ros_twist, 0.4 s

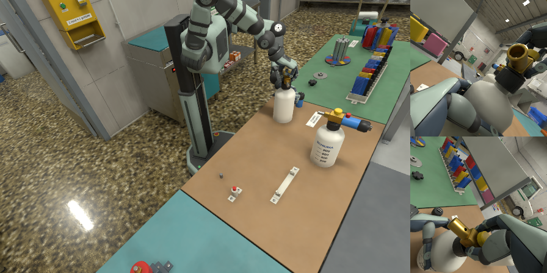R 479 -144 226, 0 0 -100, 99 12 0, 20, tips 12 22 104, 20 54 106, 6 56 105, -8 34 49. L 481 -139 127, -12 -99 0, -99 12 1, 81, tips 12 14 102, 17 -87 104, 3 -86 106, -10 -87 102. Base. Camera 560 -1065 760, -38 62 -68, 91 39 -15

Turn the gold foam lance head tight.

right_twist: {linear: {x: 0.000, y: 0.003, z: 0.000}, angular: {x: 0.01, y: -0.02, z: -1.71}}
right_gripper: {position: 0.006}
right_thumb: {thumb_x: -0.004, thumb_y: -0.033, thumb_z: 0.015}
right_index: {index_x: 0.003, index_y: 0.017, index_z: 0.006}
right_middle: {middle_x: 0.001, middle_y: 0.018, middle_z: 0.008}
right_ring: {ring_x: 0.000, ring_y: 0.001, ring_z: -0.002}
left_twist: {linear: {x: 0.000, y: 0.002, z: 0.000}, angular: {x: 0.00, y: 0.00, z: 0.00}}
left_gripper: {position: 0.073}
left_thumb: {thumb_x: 0.000, thumb_y: 0.000, thumb_z: 0.000}
left_index: {index_x: 0.000, index_y: 0.000, index_z: 0.000}
left_middle: {middle_x: 0.000, middle_y: 0.000, middle_z: 0.000}
left_ring: {ring_x: 0.000, ring_y: 0.000, ring_z: 0.000}
cmd_vel: {linear: {x: 0.000, y: 0.000}, angular: {z: 0.000}}
